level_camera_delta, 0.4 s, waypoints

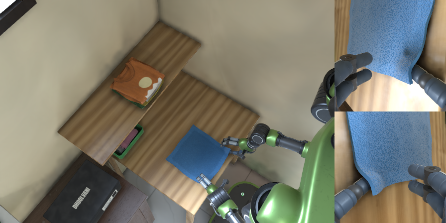R 236 1657 599, -76 63 14, -54 -75 39, 44, tips 0 -30 145, 12 31 147, -12 30 147. L 114 1656 428, -39 63 67, 55 74 -39, 45, tips 0 31 145, 12 -30 147, -12 -31 146. Base. Camera 2493, -4 90 44, 100 4 0

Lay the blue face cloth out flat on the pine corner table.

R496496502500500500506t500495501i500500500m500502500 L496496504500500500502t500502501i500500499m500500500 B500500500
